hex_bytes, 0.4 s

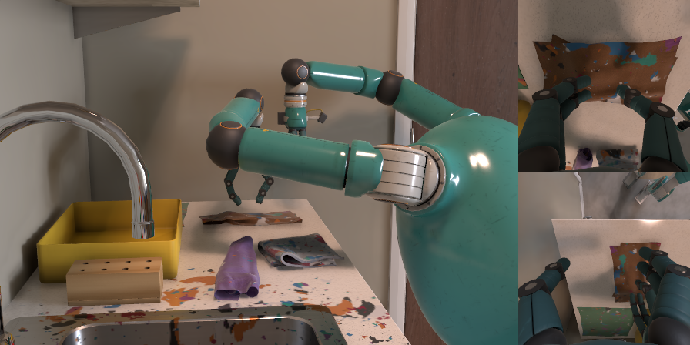R 94 285 1654, 1 100 -1, 14 -1 -99, 99, tips 0 -59 146, 12 57 147, -12 58 147. L -28 354 1546, -1 100 1, 99 1 14, 36, tips 0 27 145, 12 -26 146, -12 -26 146. Base. Camera 412, 0 18 98, 100 1 0

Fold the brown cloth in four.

8008008008008008003658008008008008008008008008008158058E5800800800AF98008167FF8008008008007F4800800800800
